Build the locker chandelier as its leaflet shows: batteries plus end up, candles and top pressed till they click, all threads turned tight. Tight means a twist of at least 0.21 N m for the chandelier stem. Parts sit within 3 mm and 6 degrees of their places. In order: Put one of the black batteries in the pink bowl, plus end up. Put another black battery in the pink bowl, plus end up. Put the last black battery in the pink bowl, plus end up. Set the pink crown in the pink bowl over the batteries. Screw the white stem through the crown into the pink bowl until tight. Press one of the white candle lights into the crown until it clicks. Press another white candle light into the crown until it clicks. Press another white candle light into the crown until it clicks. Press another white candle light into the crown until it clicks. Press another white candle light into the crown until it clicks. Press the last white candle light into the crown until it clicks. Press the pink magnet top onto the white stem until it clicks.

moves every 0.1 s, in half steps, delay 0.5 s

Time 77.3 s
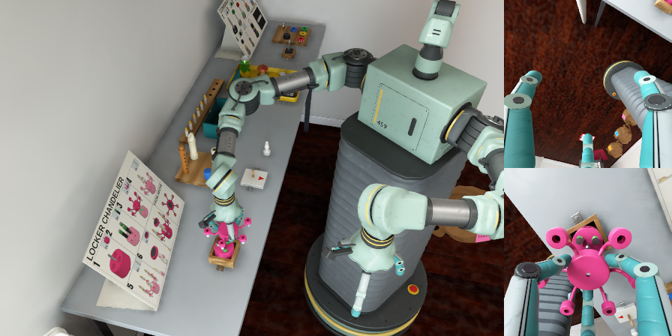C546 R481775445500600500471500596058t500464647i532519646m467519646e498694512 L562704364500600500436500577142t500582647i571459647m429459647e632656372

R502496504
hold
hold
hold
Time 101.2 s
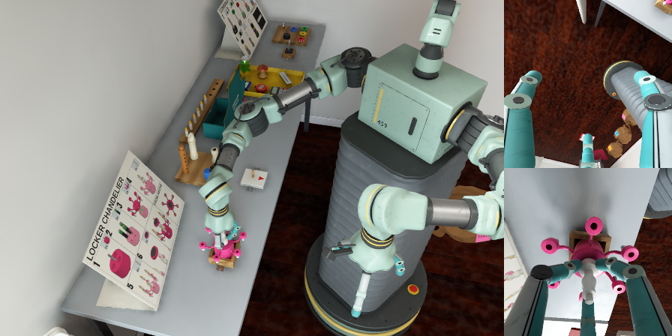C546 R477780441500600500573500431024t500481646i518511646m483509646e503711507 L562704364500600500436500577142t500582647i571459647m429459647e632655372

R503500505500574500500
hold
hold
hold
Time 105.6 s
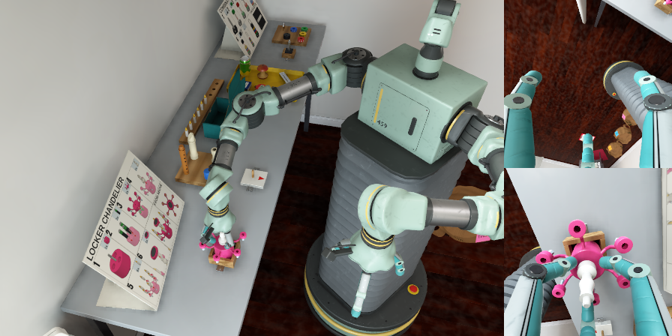C546 R477780441500600500435499576040t500472647i524514646m476514647e501701505 L562704364500600500436500577142t500582647i571459647m429459647e632655372

R502496504500436500500
R502498504500474500500
hold
hold
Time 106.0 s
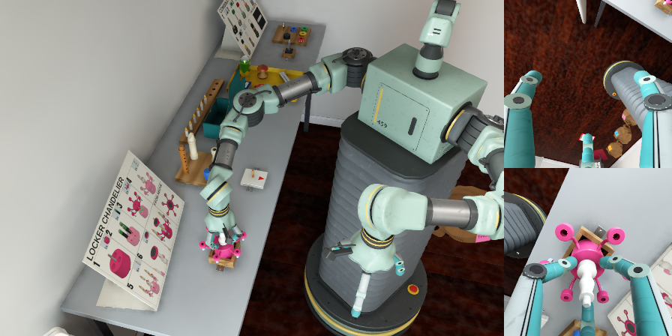C546 R477781441499600500400499509040t500472647i524514646m476514647e501699505 L562704364500600500436500577142t500582647i571459647m429459647e632655372

hold
Rt500506500i496498500m505497500
hold
R501496502t500506500i496498500m505497500
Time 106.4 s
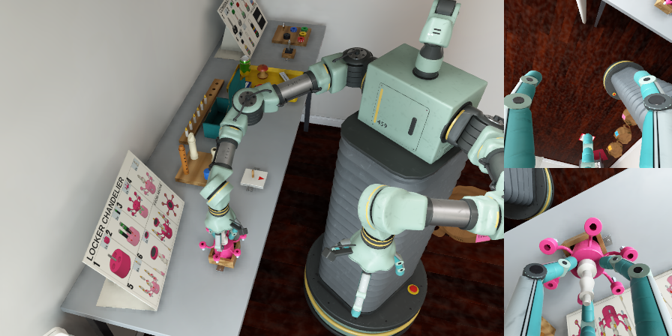C546 R477780441499600500408499462040t500472647i524514646m476514647e501697505 L562704364500600500436500577142t500582647i571459647m429459647e632655372

Rt500501500i496498500m505497500
Ri496498500m505497500
Ri496498500m501500499
Rt500502499i499500500m502499499
Rt500507497i495497497m508496496
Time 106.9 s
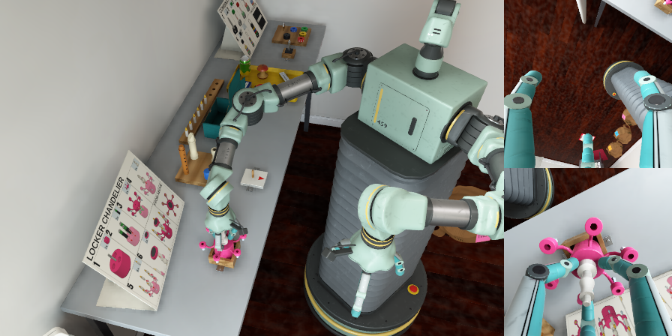C546 R477780441499600500408499462033t500476647i522513646m479512647e501697505 L562704364500600500436500577142t500582647i571459647m429459647e632655372

Rt500511496i490494495m514493494
Rm513493494
hold
Rm511493495
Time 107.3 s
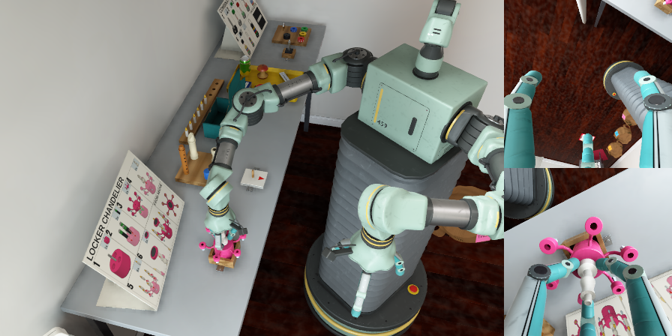C546 R477780441500600500407500462028t500476647i518511647m482510647e501697504 L562704364500600500436500577142t500582647i571459647m429459647e632655372

R502496504500522500500
R502496504500564500500i490494495
R502496504500602500500
R503496501500624500500
R503496501500628500500e506522494
R503496501498630501500
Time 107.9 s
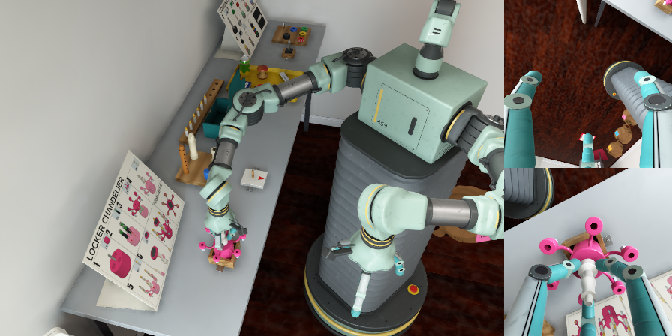C546 R477780441500600500407500462025t500478647i518511646m484510647e501698505 L562704364500600500436500577142t500582647i571459647m429459647e632655372

R501498502498628501500t500510496i488495495m512491494
R501498502498628501500t500511495i487494493m513489492
R501496502500628500500t500513495i485493493m514489492
R503496501500630500500
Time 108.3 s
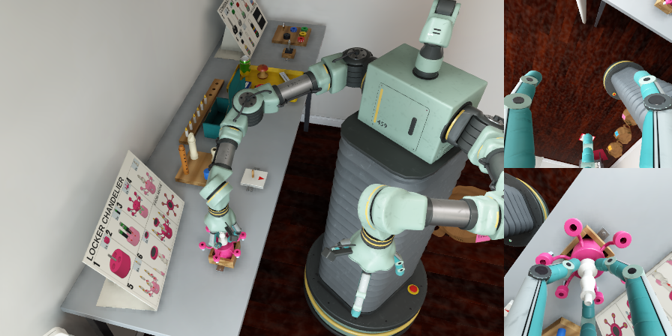C546 R477780441500600500401500510025t500478647i518510646m484510647e501698505 L562704364500600500436500577142t500582647i571459647m429459647e632655372

R501496502500630500500
R501498502500630500500
R501498502500628500500
R501498502501628502500
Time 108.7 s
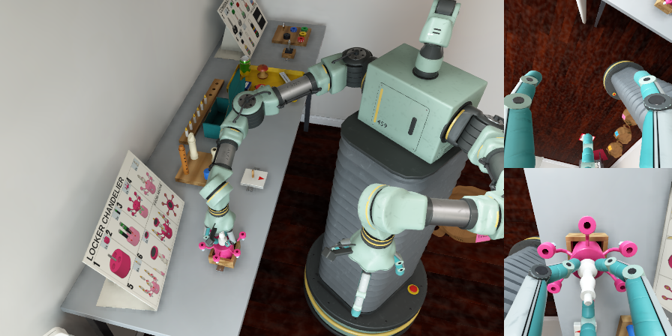C546 R477781442500600500444500583024t500479647i517510646m483510647e501702506 L562704364500600500436500577142t500582647i571459647m429459647e632655372

R501498502501628502500
R501498502501630502500
R501498502498630501500
R500498504498630501500
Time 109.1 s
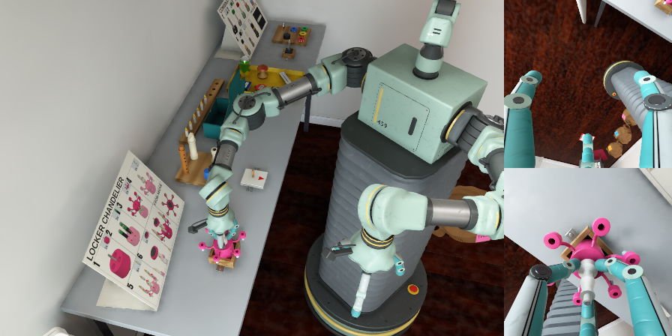C546 R478780441501600500509499600024t500479647i517510646m483510647e501703506 L562704364500600500436500577142t500582647i571459647m429459647e632655372

R500498504498628501500
R500496504500628500500
R502496504500628500500e508524493
R501498502500630500500
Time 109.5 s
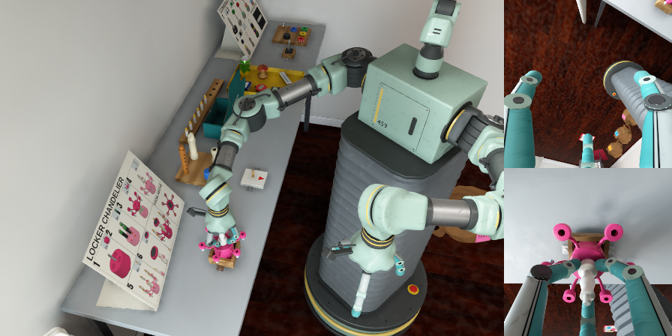C546 R478781441500600501576499565024t500479647i517511646m483510647e502705506 L563704364500600500436500577142t500582647i571459647m429459647e632655372

R502498504500630500500
R502496504500630500500
R502496504500628500500
R501496502500628500500m514488492
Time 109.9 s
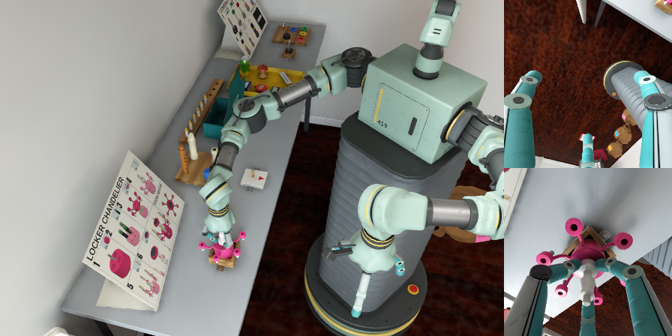C546 R477781441500600500599500483024t500479647i517511646m483510647e502709507 L563704364500600500436500577142t500582647i571459647m429459647e632655372

R501498502500628500500
R501498502500630500500
R504498503500606500500
R504496503500564500500
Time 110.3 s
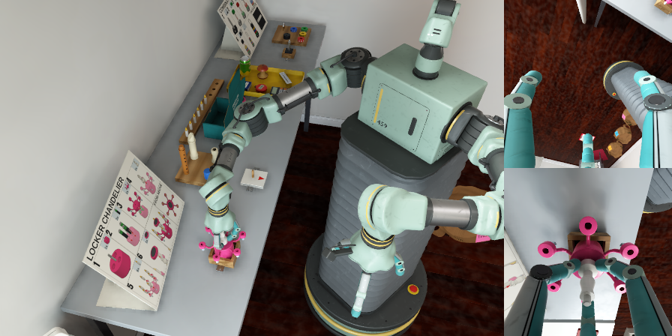C546 R477781441500600500566500425024t500479647i517511646m484510647e503712507 L562704364500600500436500577142t500582647i571459647m429459647e632655372

R502496504500526500500t500510495i488493494m512490493
R501496502t500509496i490494495m510492494
hold
Ri490495496m510492495
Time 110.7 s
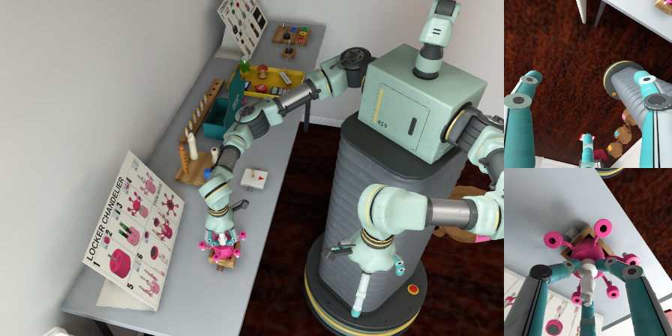C546 R477781441500600500494500400024t500479647i517511646m483509647e504715507 L562704364500600500436500577142t500582647i571459647m429459647e632655372

Rt500505498i495498498m505496498
Rt500501500i499500500m501500500
Rt500499500i501501500m499501500
Rt500497500i502501500m498501500
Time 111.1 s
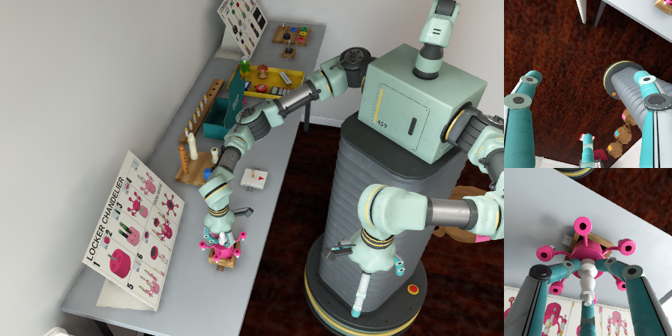C546 R477781441500600500466500406025t500478647i518510646m483509647e504716507 L562704364500600500436500577142t500582647i571459647m429459647e632655372

Rt500496499i503502499m497501499
Rt500495500i505503500m494503500
Rt500497500i504502500m494503500
hold
Rm498501500
hold
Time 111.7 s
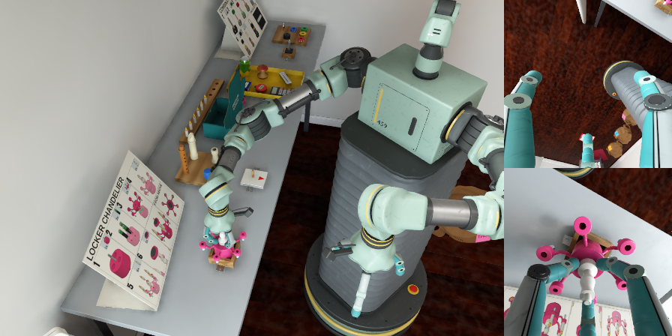C546 R477781441500600500467500406030t500476647i520511646m482511647e504716507 L562704364500600500436500577142t500582647i571459647m429459647e632655372

R502498504500476500500
R502498504500436500500
R502496504500398500500
R502496504500378500500
R501496502500372500500
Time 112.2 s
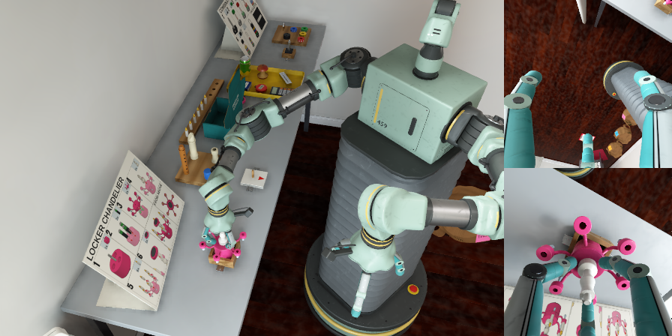C546 R477781441500600500467500406040t500472647i524514646m476514647e504716507 L562704364500600500436500577142t500582647i571459647m429459647e632655372

R501498502500370500500
R501496502500370500500
R504498503500372500500
R504496503500372500500
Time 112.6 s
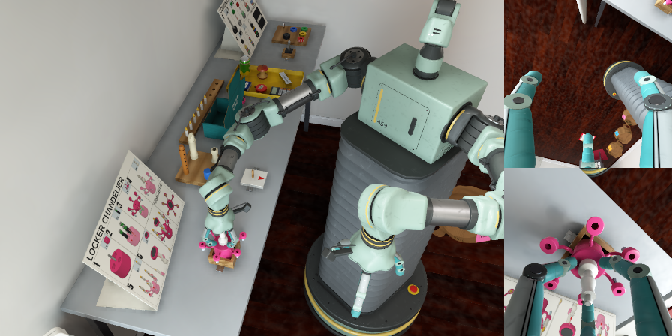C546 R477781441500600500506500400040t500472647i524514646m475514647e503714507 L562704364500600500436500577142t500582647i571459647m429459647e632655372

R504498503500372500500
R502496504499370498500e501492490
R502496504499370498500
R502498504500370500500
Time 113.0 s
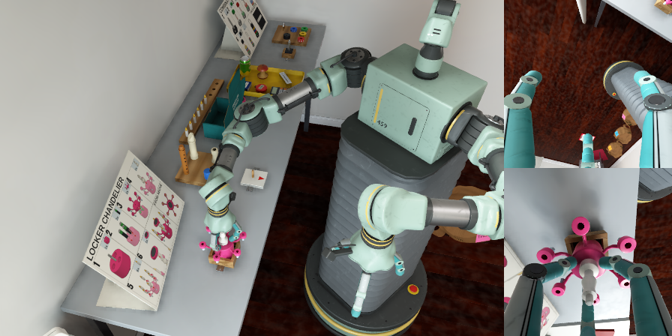C546 R477781441500600500574500433040t500472647i524514646m475514647e502710507 L562704364500600500436500577142t500582647i571459647m429459647e632655372

R501496502498372501500
R501496502498372501500
R502496504500372500500
R504498503500370500500
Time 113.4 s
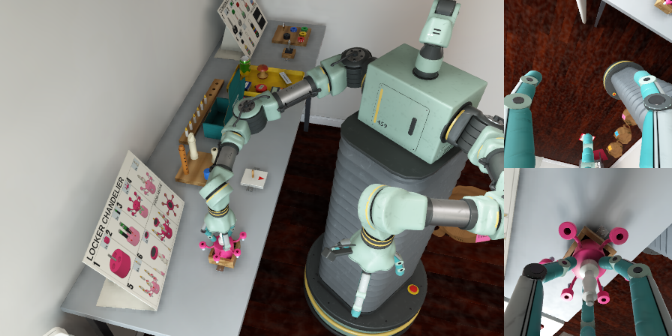C546 R477781441500600500600500495040t500472647i524514646m475514647e502708507 L562704364500600500436500577142t500582647i571459647m429459647e632655372

R503496501500370500500
R504498503500370500500
R502496504500372500500
R502496504500372500500
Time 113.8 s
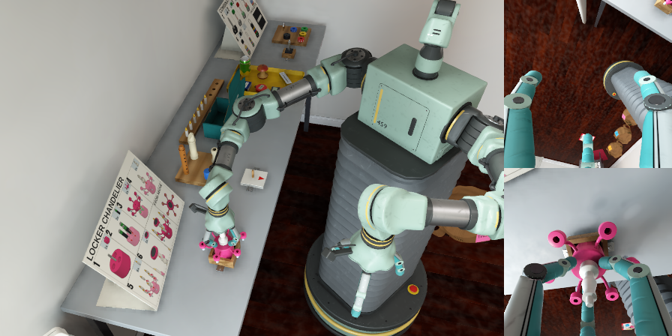C546 R477781441500600500575500566040t500472647i524514646m475514647e501706506 L562704364500600500436500577142t500582647i571459647m429459647e632656372

R501496502500372500500
R501498502500370500500
R502498504500370500500
R502498504500370500500
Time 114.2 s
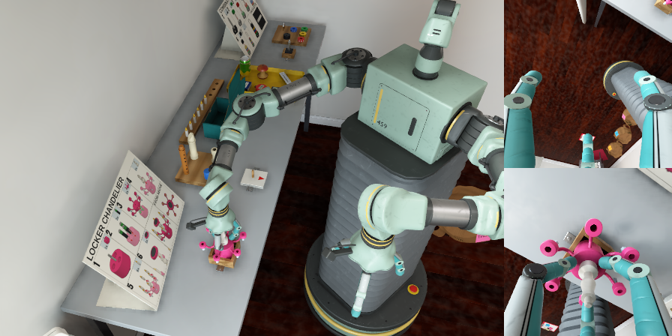C546 R477781441500600500506500600040t500472647i524514646m475514647e501703506 L562704364500600500436500577142t500582647i571459647m429459647e632656372

R504496503500372500500
R502496504500372500500
R502496504500372500500
R502498504500394500500
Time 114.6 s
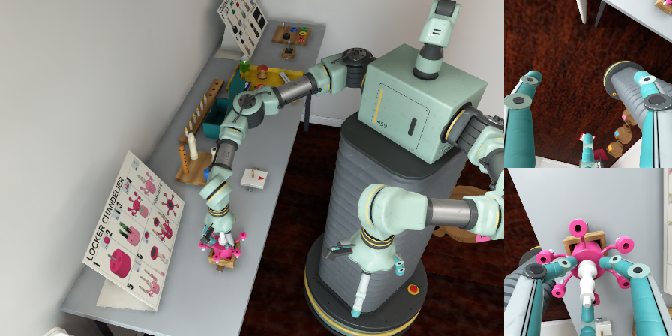C546 R477781441500600500434500575040t500472647i524514646m475514647e501700505 L562704364500600500436500577142t500582647i571459647m429459647e632656372

R501498502500436500500
hold
R502496504500494500500
hold
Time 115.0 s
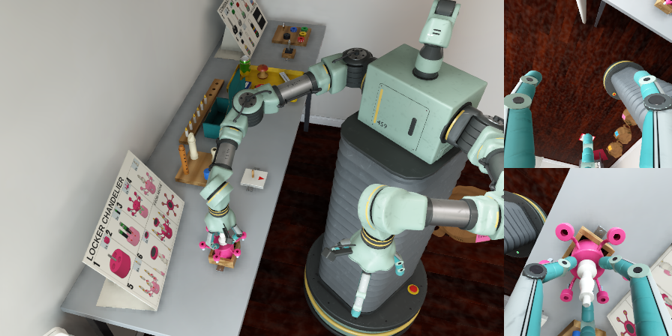C546 R477781441499600500400499508040t500472647i524514646m475514647e501698505 L562704364500600500436500577142t500582647i571459647m429459647e632656372

hold
hold
Rt500506500i496498501m505497500
hold
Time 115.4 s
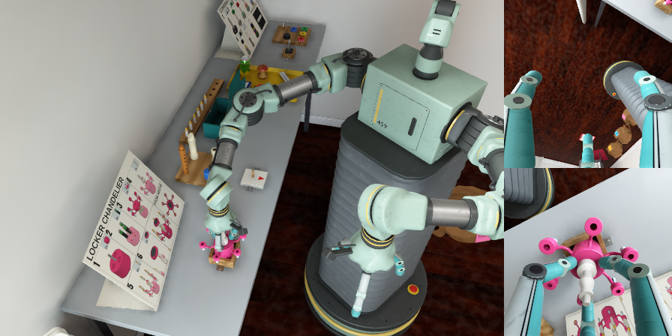C546 R477781441500600500408500461040t500472647i524514646m475514647e501697504 L562704364500600500436500577142t500582647i571459647m429459647e632656372

Rt500506500i496498500m505497500
Rt500506500i495497500m506497500
Rt500501500i495497500m505497500
R501498502i495497500m506497500
Rt500505498i495497498m505497498
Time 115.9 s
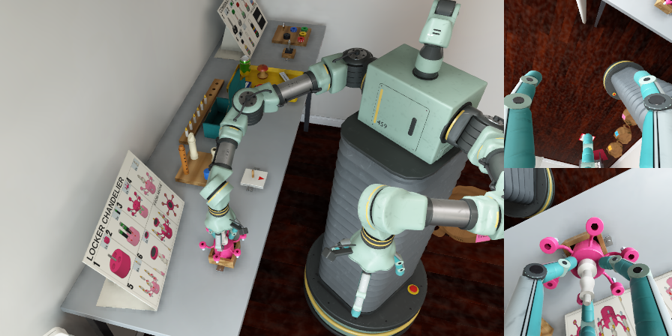C546 R477781441500600500408500461035t500475647i522513647m477513647e501697505 L562704364500600500436500577142t500582647i571459647m429459647e632656372

Rt500512495i490495494m510495494
Rt500516493i485492491m515492491
Rm516491491
hold
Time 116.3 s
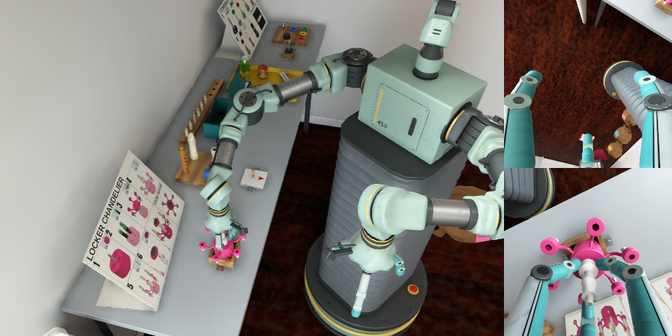C546 R477780441500600500408500461027t500478648i519511648m482510648e501697505 L563704364500600500436500577142t500582647i571459647m429459647e632656372

hold
R502496504500524500500
R501496502500564500500
R501496502500602500500e505518493
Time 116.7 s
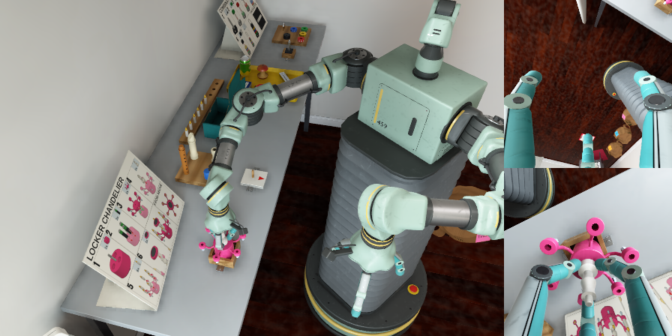C546 R477781441500600500408500461024t500480646i518510646m483510647e501697504 L562704364500600500436500577142t500582647i571459647m429459647e632656372

R503496501500622500500
R504496503498628501500
R502496504498630501500
R501498502498630501500
R501498502500630500500t500513495m514490492
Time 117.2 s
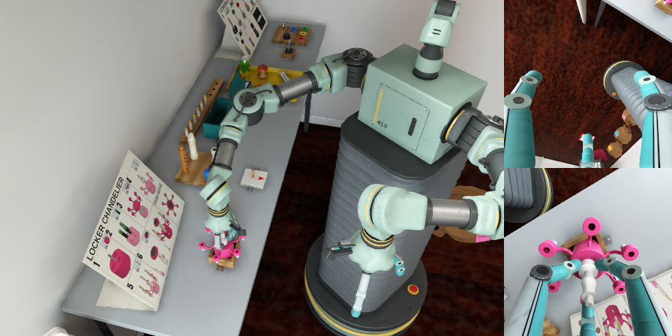C546 R477781441500600500404500473024t500480646i518510646m483510647e501698504 L562704364500600500436500577142t500582647i571459647m429459647e632656372

R501496502500630500500
R501496502500630500500
R501498502500630500500
R502498504500630500500
